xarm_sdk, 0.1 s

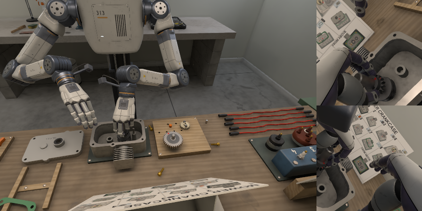R 513 -110 169, 34 9 -94, 77 55 33, 96, tips 15 -12 123, 21 106 124, 4 106 125, -13 107 122, -28 104 102. L 511 10 94, 1 -1 -100, -96 26 -1, 26, tips 14 -25 124, 24 -65 125, 6 -66 125, -10 -43 56, -22 -42 51. Base. Camera 991 64 604, -76 14 -63, 16 99 3
right.set_servo_cartesian([512.7, -110.0, 169.1, 160.9, 6.9, 123.5])
right.set_gripper_position(850)
right.move_thumb(15.0, -12.0, 123.1)
right.move_index(21.1, 105.7, 124.2)
right.move_middle(3.9, 106.4, 125.3)
right.move_ring(-12.5, 106.7, 121.6)
right.move_little(-28.1, 104.4, 102.2)
left.set_servo_cartesian([510.5, 10.0, 93.9, -179.4, -0.4, -105.3])
left.set_gripper_position(228)
left.move_thumb(14.3, -24.7, 124.1)
left.move_index(24.0, -64.7, 125.5)
left.move_middle(5.8, -66.2, 125.0)
left.move_ring(-10.3, -42.9, 56.2)
left.move_little(-21.9, -41.5, 51.0)
base.move(0.0, 0.0, 0.0)

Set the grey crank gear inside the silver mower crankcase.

right.set_servo_cartesian([513.0, -109.9, 169.4, 160.9, 6.9, 123.5])
right.move_thumb(14.9, -12.0, 123.1)
right.move_index(21.1, 105.6, 124.3)
right.move_ring(-12.6, 106.7, 121.6)
left.set_servo_cartesian([510.5, 9.9, 89.2, -179.3, -0.4, -105.3])
left.set_gripper_position(95)
left.move_thumb(16.8, -39.3, 120.9)
left.move_index(22.1, -55.8, 123.1)
left.move_middle(5.7, -60.4, 122.9)
left.move_ring(-10.7, -42.4, 55.8)
left.move_little(-21.2, -40.7, 51.8)
base.move(0.0, -0.1, 0.0)
